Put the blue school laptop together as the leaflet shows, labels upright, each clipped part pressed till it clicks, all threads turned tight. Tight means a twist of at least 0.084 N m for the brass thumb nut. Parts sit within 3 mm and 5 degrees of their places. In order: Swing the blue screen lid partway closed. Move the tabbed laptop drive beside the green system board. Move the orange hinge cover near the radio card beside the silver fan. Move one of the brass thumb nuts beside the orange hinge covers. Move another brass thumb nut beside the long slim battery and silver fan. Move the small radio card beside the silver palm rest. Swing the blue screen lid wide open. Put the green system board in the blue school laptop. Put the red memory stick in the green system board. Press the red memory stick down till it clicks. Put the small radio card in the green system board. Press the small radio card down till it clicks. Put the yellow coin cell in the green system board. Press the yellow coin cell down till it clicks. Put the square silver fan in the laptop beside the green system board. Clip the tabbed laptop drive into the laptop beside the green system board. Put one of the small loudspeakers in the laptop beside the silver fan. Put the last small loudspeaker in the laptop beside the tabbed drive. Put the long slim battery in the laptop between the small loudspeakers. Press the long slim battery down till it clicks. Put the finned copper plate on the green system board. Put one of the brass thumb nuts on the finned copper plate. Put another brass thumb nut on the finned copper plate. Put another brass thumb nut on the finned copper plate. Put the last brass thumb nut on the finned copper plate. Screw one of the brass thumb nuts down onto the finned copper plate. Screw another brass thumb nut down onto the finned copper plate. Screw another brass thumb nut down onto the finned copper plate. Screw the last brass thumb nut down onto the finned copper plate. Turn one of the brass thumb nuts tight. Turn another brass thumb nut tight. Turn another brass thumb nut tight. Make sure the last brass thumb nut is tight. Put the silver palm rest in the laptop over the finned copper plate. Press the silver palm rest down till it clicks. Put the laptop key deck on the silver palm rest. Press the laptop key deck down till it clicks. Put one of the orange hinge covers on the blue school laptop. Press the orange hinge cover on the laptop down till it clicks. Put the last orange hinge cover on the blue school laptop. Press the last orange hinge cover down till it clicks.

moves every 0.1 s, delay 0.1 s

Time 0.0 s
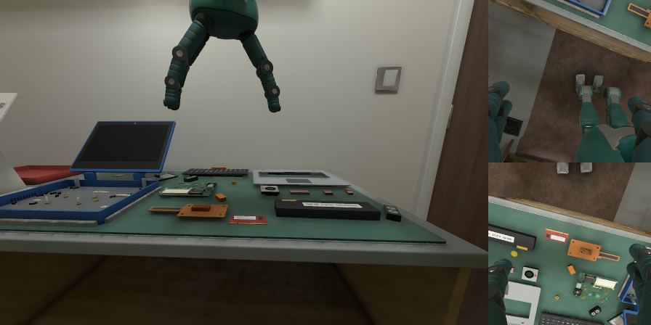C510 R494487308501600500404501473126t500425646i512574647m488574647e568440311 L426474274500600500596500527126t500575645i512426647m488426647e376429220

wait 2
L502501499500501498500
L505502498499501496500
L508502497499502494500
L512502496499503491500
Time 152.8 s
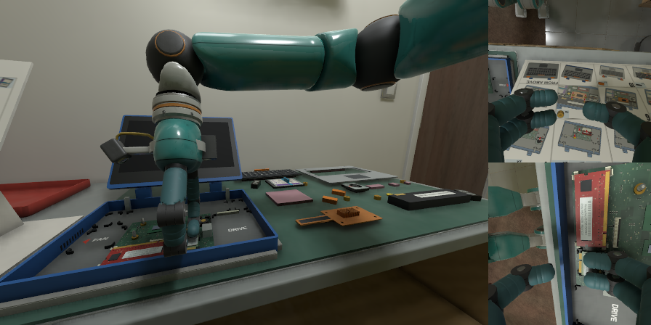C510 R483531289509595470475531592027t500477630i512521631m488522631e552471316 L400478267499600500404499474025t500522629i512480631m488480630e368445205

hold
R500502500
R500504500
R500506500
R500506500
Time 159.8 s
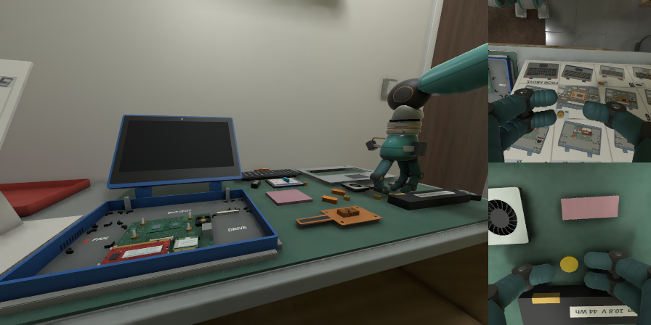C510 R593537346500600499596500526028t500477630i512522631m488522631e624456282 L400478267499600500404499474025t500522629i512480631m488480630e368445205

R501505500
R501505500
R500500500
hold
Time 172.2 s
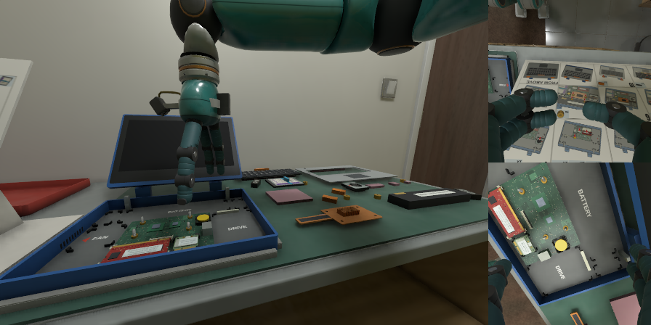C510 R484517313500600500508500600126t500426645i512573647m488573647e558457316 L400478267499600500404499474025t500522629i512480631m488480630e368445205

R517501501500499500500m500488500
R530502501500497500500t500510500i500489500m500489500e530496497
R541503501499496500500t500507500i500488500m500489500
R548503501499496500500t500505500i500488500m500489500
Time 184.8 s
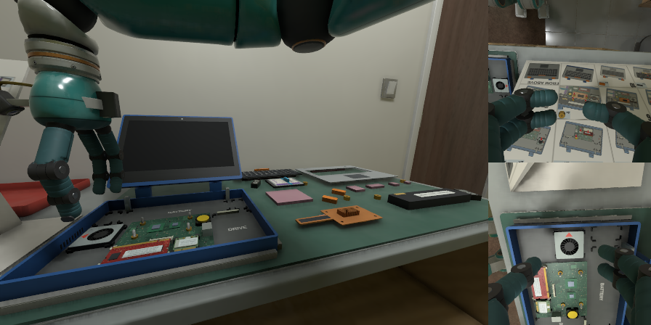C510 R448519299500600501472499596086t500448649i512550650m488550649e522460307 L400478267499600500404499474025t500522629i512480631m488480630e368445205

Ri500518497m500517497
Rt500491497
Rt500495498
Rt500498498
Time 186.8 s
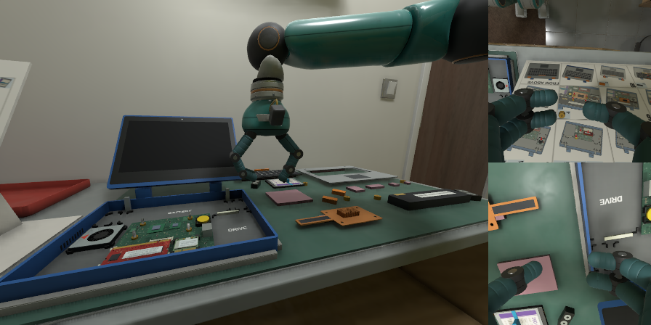C510 R515522328500600500402500479039t500467633i512523631m488523631e590462310 L400478267500600500404499474025t500522629i512480631m488480630e368445205

R543502533t500506499
R538502538t500505500m500498500
R527502544500499499500t500508500e500500500
R512502550t500505499i500498499m500498499e484502508
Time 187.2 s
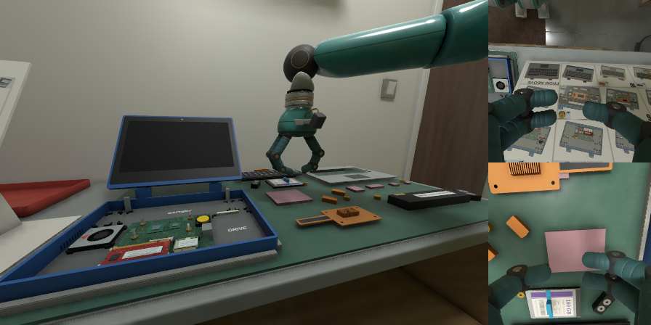C510 R533523344500600499404500474028t500475630i512520631m488520631e596463307 L400478267499600500404499474025t500522629i512480631m488480630e368445205

R499503552t500503500i500499500m500499500e469505515
R492506550t500501499i500497499m500498499
R490509538t500505497i500495498m500495498
R494515520t500501500i500501500m500501500
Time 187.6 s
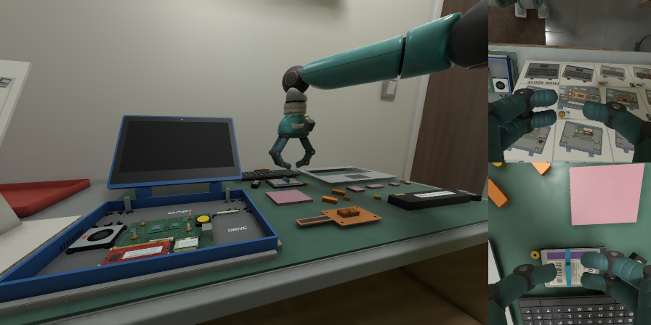C510 R532524366500600498404500473022t500479629i512518630m488518630e582466313 L400478267499600500404499474025t500522629i512480631m488480630e368445205

R497514507
R499507502i500503501
hold
hold
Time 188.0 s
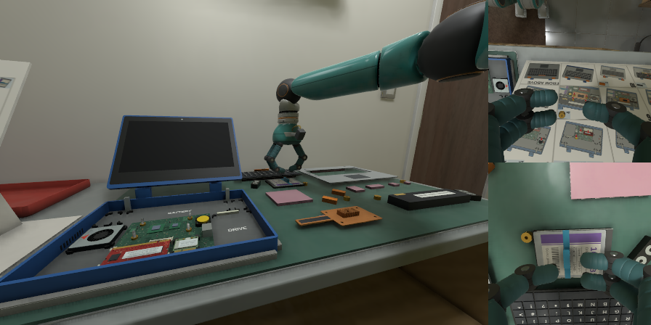C510 R531529369500600499404500473022t500480629i512519630m488519630e580468314 L400478267499600500404499474025t500522629i512480631m488480630e368445205

hold
R500501500501501500500
R500503500
R501505500
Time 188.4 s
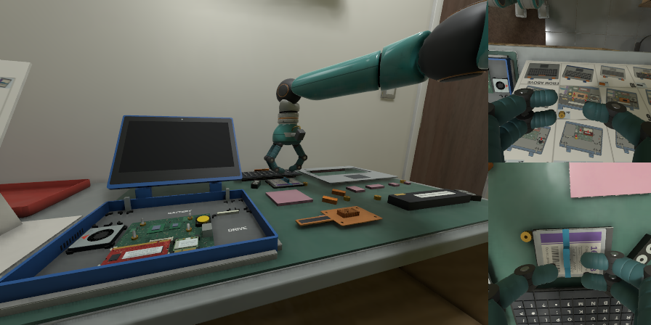C510 R531529370500600500403500474022t500480629i512519630m488519630e580468313 L400478267499600500404499474025t500522629i512480631m488480630e368445205

R500505500500501500500
R500505501
R501505501
R501506500
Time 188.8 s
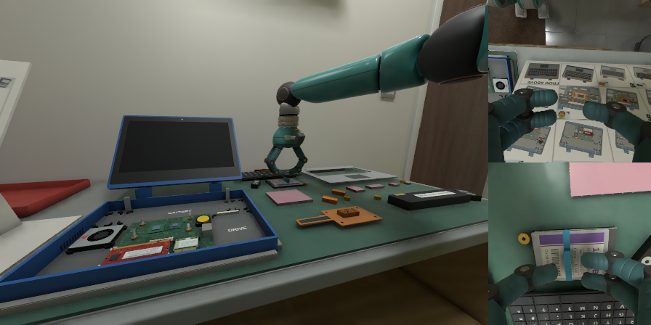C510 R531532370500600500403500475022t500480629i512519630m488519630e580469313 L400478267499600500404499474025t500522629i512480631m488480630e368445205

R500505500
R500505500500501500500
R500505500
R500505500
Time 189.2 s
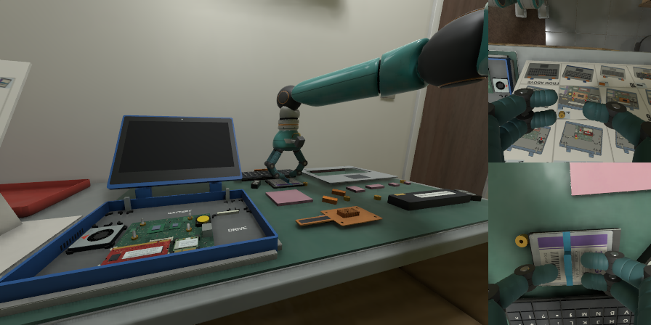C510 R531534370500600500403500475022t500480629i512519630m488519630e580470313 L400478267499600500404499474025t500522629i512480631m488480630e368445205

R500505500
R500506500
R500506500
R500505500
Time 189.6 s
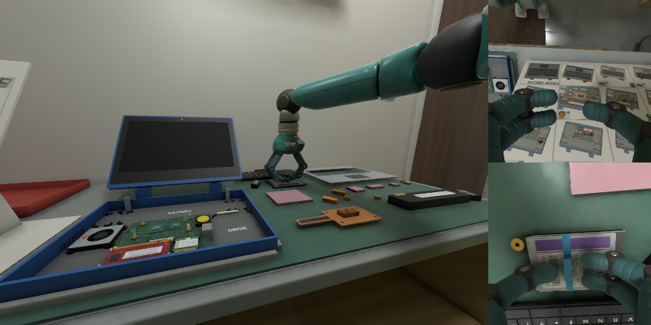C510 R531536370500600500403500476022t500480629i512519630m488519630e580472313 L400478267499600500404499474025t500522629i512480631m488480630e368445205

R500505500
R500500500
hold
hold
hold
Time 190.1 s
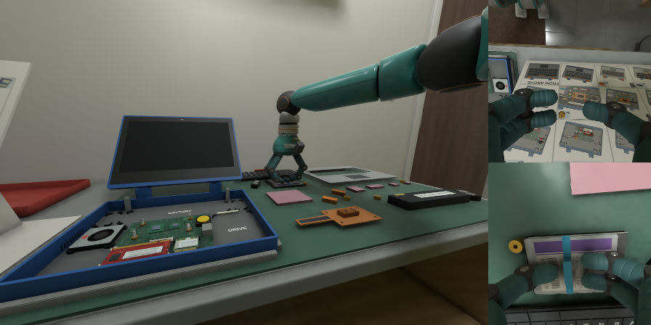C510 R531537370500600500403500476022t500480629i512519630m488519630e580472313 L400478267499600500404499474025t500522629i512480631m488480630e368445205

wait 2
Rt500503500i500499500m500499500
Rt500506500i500495500m500496500
hold
Rt500504500i500495500m500496500
Rt500503500i500495500m500496500
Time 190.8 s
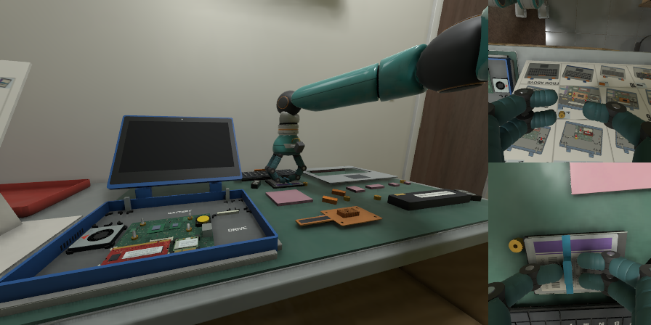C510 R531537370500600500403500476012t500485629i512514630m488515630e580472313 L400478267499600500404499474025t500522629i512480631m488480630e368445205

Ri500495500m500496500
Rt500503500i500495500m500496500
Rt500498500i500495500m500496500
Ri500498500m500496500
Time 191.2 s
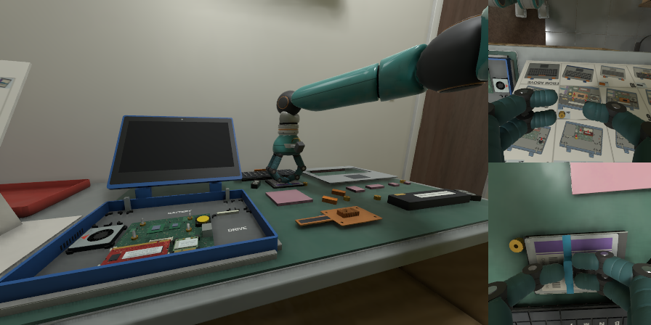C510 R531537370500600500403500476006t500487630i512509631m488511630e580472313 L400478267499600500404499474025t500522629i512480631m488480630e368445205

Ri500501500m500495500
Rm500495500
Rt500502500i500499500m500500499
Rt500506497i500495498m500498498
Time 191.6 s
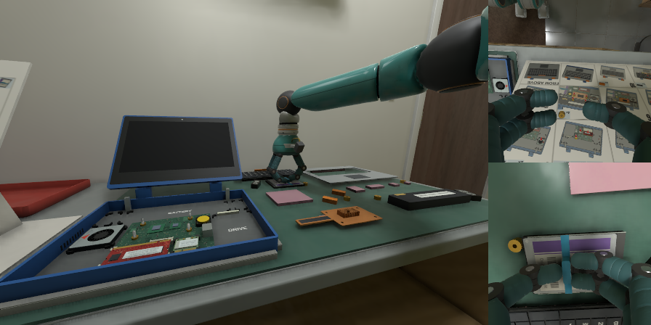C510 R531537370500600500403500475007t500485630i512510631m488508631e580472314 L400478267499600500404499474025t500522629i512480631m488480630e368445205

Rt500510495i500492496m500495496
Rt500510494i500492496m500493496
hold
Rt500509495i500492496m500492496
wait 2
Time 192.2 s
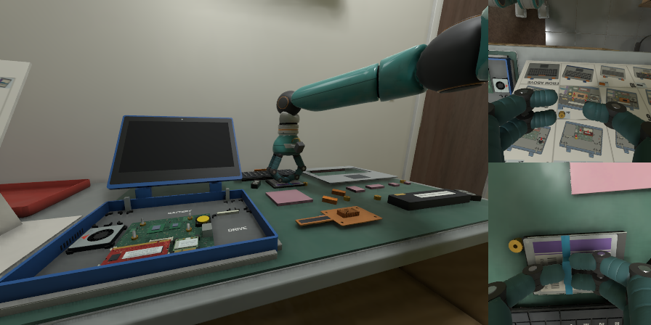C510 R531537370500600500403500476003t500487629i512507630m488507630e580472313 L400478267499600500404499474025t500522629i512480631m488480630e368445205

R500492500
R499483498500501500500
R495476490501506500500
R492476480500513500500
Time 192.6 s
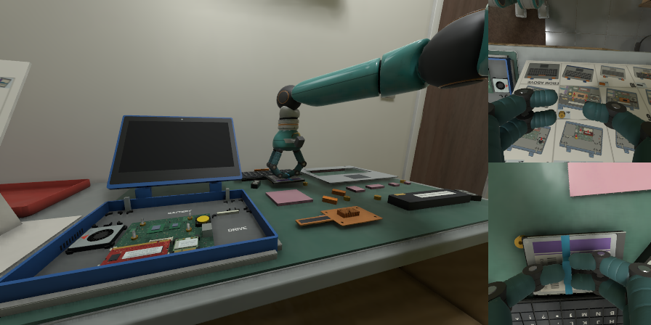C510 R531532369500600500403500477003t500487629i512507630m488507630e580470313 L400478267499600500404499474025t500522629i512480631m488480630e368445205

R487484468500521500500
R482494458500528500500
R480499454499531501500e511495496
R479499453499532501500e507495497
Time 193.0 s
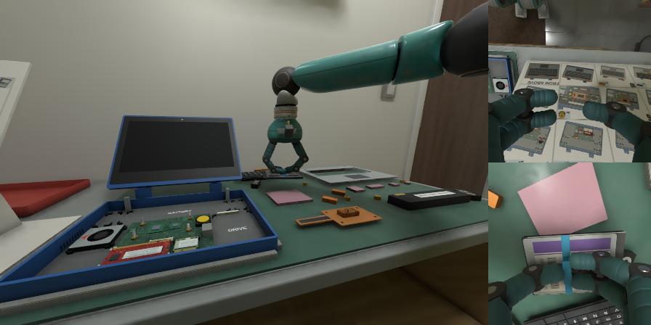C510 R524526351500600501402500518003t500487629i512507630m488507630e587466311 L400478267499600500404499474025t500522629i512480631m488480630e368445205

R478500453499532500500e502497499
R476501454499532500500e497497501
R474501455499532500500e490500504
R473499456500531501500e486501505
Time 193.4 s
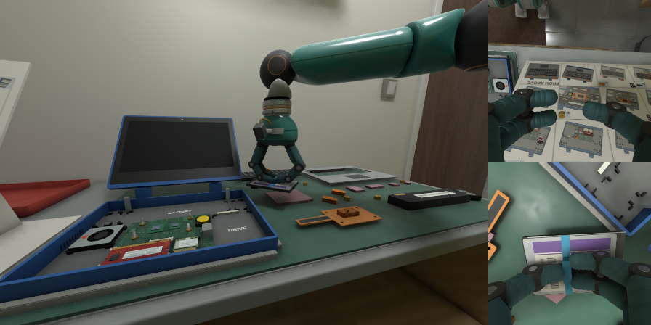C510 R514527330501600500421501561003t500487629i512507630m488507630e586465312 L400478267499600500404499474025t500522629i512480631m488480630e368445205

R472500457500532501500e482502506
R472499458499532500500e477500507
R474500459499530500500e476500506
R476501464500526500500e477501505
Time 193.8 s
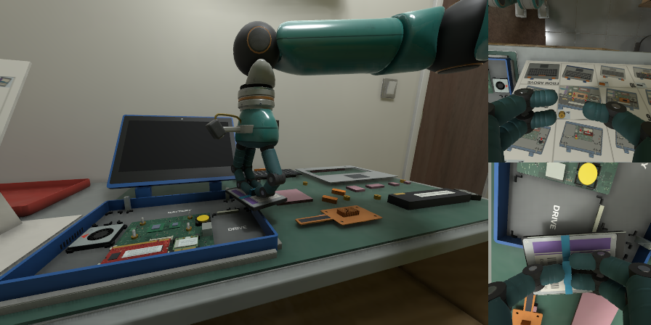C510 R503527312501600500457500590003t500487629i512507630m488507630e577465314 L400478267499600500404499474025t500522629i512480631m488480630e368445205

R484506476500518500500e483504504
R492511487499510500500e491507503
R497507495
R499501499500501501500
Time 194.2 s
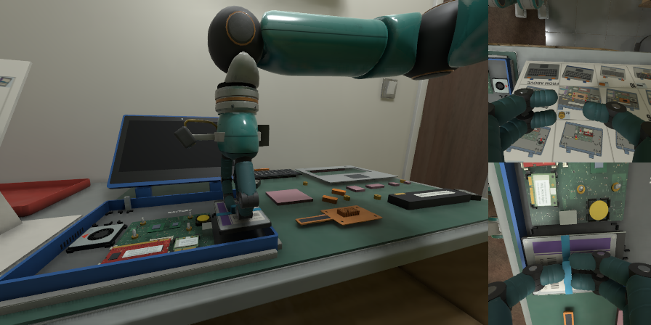C510 R498529305501600500474501596003t500487629i512507630m488507630e571467315 L400478267499600500403499474025t500522629i512480631m488480630e368445205

hold
hold
R500500501
R501502502500500501500
R501504502500500502500
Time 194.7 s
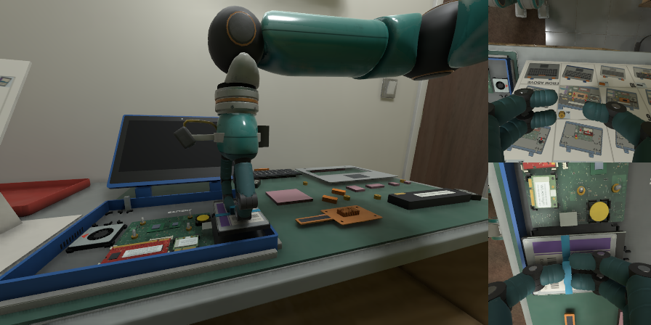C510 R498529305500600500474500597003t500487629i512507630m488507630e572467315 L400478267499600500404499474025t500522629i512480631m488480630e368445205

R500504502
R500504501500500501500
R500505501
R500505500
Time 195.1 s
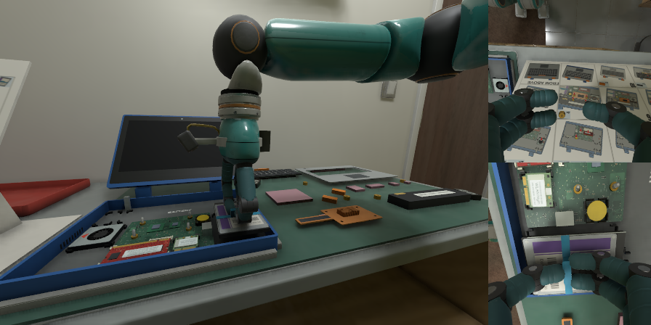C510 R498531305498600500474500597003t500487629i512507630m488507630e574469315 L400478267499600500404499474025t500522629i512480631m488480630e368445205

R500504500i500491495m500493497
R500504500
R500504500
R500504500
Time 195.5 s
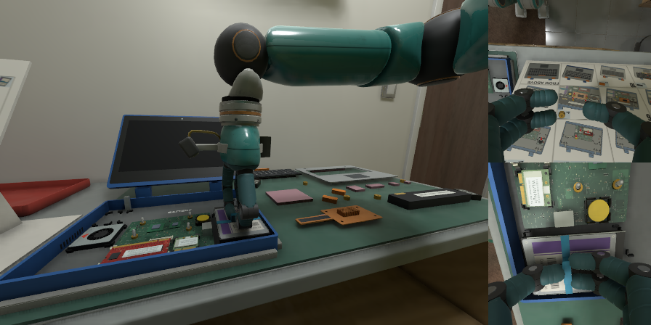C510 R498533306498600500474500597003t500487629i512507630m488507630e573470315 L400478267499600500404499474025t500522629i512480631m488480630e368445205

R500504500
R500504500
R500503500
hold
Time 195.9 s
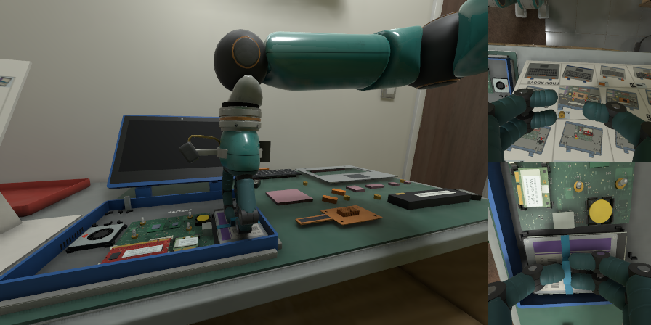C510 R498535306498600500474500597003t500487629i512507630m488507630e573471315 L400478267499600500404499474025t500522629i512480631m488480630e368445205

hold
R501503500t500514491i500488492m500490494
R501505500t500517488i500486490m500487492
R501508500t500518488i500485490m500486492
R501510500
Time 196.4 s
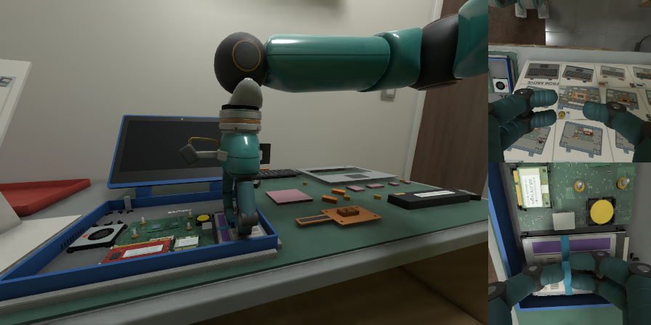C510 R498535306498600501474499597002t500488628i512507629m488507629e573471315 L400478267499600500404499474025t500522629i512480631m488480630e368445205

R501512500
R501514500i500486492m500486492
hold
R501512500
R501508500
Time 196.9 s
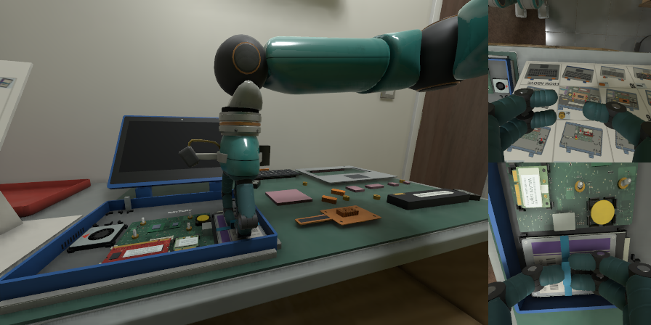C510 R498536306498600501474499597002t500487628i512507629m488507629e573471315 L400478267499600500404499474025t500522629i512480631m488480630e368445206

R501504500
R501501500
R501499500
hold
hold
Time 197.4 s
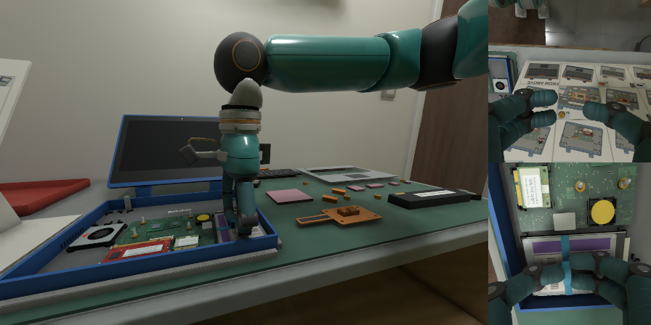C510 R498535305498600500474499597002t500488629i512507630m488507630e573471315 L400478267499600500404499474025t500522629i512480631m488480630e368445205

Rt500514491i500488493m500489493
Rt500505497i500496498m500496498
Rt500499500i500501500m500501500
Rt500498500i500502500m500502500
Rt500497500i500503500m500503500
Rt500496500i500504500m500504500
Rt500495500i500507500m500507500
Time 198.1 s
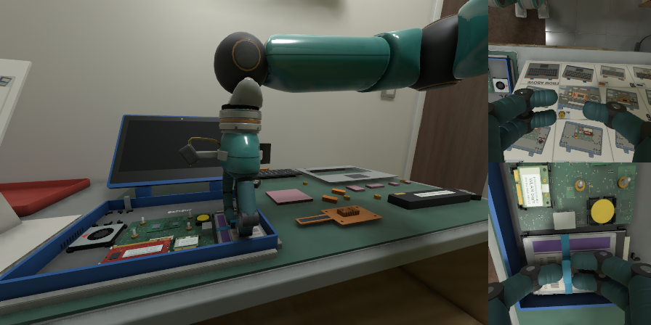C510 R498535306498600500474500597009t500484629i512510630m488510630e573471315 L400478267499600500404499474025t500522629i512480631m488480630e368445205

hold
Rt500497500
hold
Rt500500501
Rt500502500
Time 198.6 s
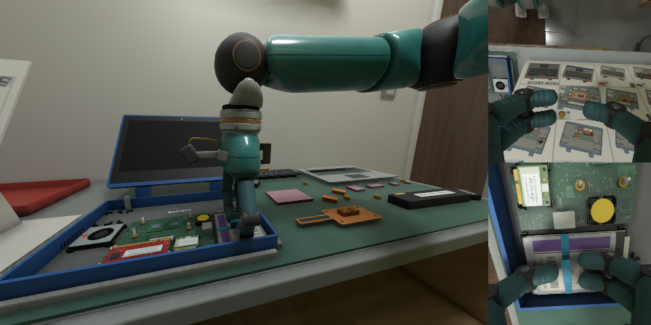C510 R498535305498600500474500597019t500481629i512516631m488516630e573471315 L400478267499600500404499474025t500522629i512480631m488480630e368445205

Rt500503500
Rt500503500
R500499500
R500493500
R500487501
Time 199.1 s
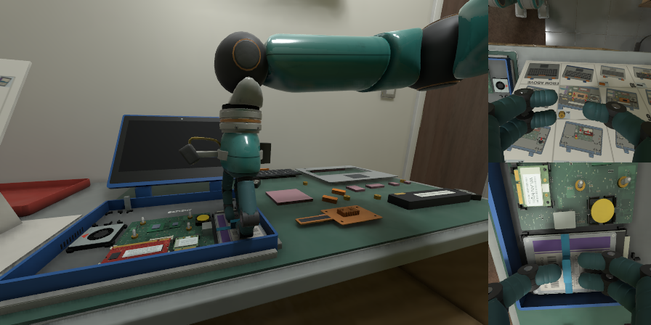C510 R499534305498600500474500597016t500483629i512516631m488516630e574470315 L400478267499600500404499474025t500522629i512480631m488480630e368445205

R499485500
R499487500t500499500
R500492500
hold
